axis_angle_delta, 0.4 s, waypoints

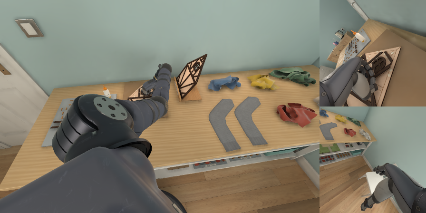R 324 -487 409, 0 0 -100, 100 0 0, 96, tips 15 -12 123, 21 106 124, 4 106 125, -13 107 122, -28 104 102. L 398 626 17, -10 -8 -99, 88 -48 -5, 0, tips 18 -35 106, 19 -55 108, 7 -44 69, -10 -41 61, -22 -40 55. Base. Head 55 50. Camera 95 63 653, 37 52 -77, 82 -58 0

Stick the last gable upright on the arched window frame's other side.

right position: 0.0 0.0 0.0
left position: -0.1 -0.2 -0.5; rotation: 0.72 -0.69 0.10 0.6; thumb: 0.0 -0.1 -0.1; index: 0.0 0.2 -0.1; middle: 0.0 0.0 0.0; ring: 0.0 0.0 0.0; little: 0.0 0.1 0.0
base: 0.0 0.0 0.0
head: -0.1 0.0
